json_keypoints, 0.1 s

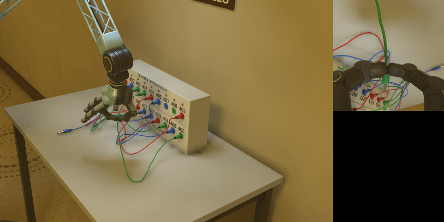R 591 -248 173, 6 26 -96, -90 43 6, 0, tips 0 -15 158, 30 123 158, 0 7 160, -30 123 158. Base. Camera 137 -1589 888, 40 81 -43, 90 -43 3
{"arm": {"points": [583.9, -279.6, 288.9, 599.7, -252.4, 172.6, 581.7, -243.8, 173.9], "thumb": [0.0, -15.4, 157.6], "index": [30.3, 123.3, 157.6], "middle": [0.0, 7.2, 159.7], "ring": [-30.3, 123.2, 157.7]}, "base": [0.0, 0.0, 0.000]}

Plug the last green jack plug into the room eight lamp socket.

{"arm": {"points": [606.3, -282.4, 305.3, 627.4, -260.7, 188.8, 611.9, -247.6, 190.2], "thumb": [0.0, -11.6, 155.6], "index": [30.3, 123.4, 157.5], "middle": [0.0, 1.5, 156.5], "ring": [-30.3, 123.2, 157.6]}}
